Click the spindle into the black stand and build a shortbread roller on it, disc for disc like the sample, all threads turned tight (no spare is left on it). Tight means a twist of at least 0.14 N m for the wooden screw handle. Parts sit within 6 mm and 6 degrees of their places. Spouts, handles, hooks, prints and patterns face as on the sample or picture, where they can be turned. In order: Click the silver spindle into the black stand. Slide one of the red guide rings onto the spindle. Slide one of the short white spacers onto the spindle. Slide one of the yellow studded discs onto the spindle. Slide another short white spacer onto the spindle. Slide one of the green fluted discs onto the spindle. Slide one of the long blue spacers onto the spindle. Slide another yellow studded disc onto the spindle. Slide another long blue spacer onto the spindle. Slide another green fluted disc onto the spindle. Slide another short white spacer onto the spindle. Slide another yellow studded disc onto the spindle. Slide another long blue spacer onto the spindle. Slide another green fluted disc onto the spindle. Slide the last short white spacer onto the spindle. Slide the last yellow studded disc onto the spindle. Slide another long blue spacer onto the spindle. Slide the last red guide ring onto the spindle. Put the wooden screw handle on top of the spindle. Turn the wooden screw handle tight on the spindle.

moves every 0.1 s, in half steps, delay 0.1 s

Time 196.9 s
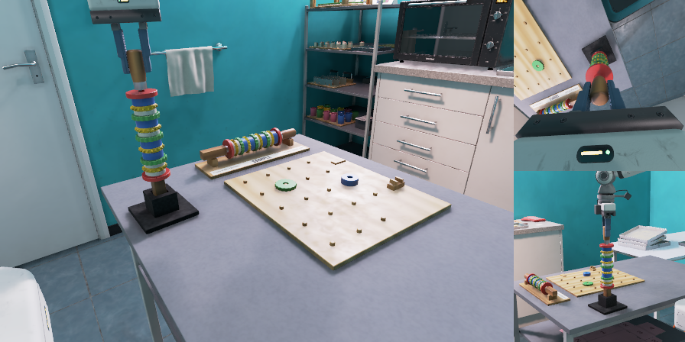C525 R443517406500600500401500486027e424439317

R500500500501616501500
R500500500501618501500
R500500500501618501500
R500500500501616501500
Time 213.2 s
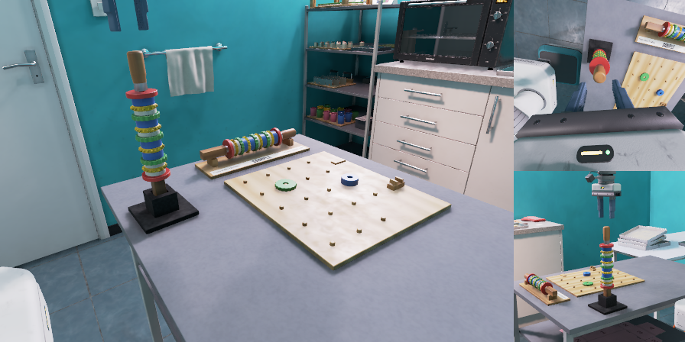C525 R443499406500600500564500577044e424438315

hold
hold
hold
hold
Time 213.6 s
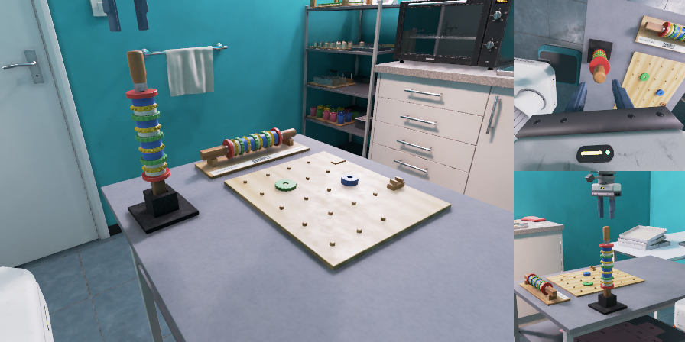C525 R443499406500600500564500577044e424438315

done
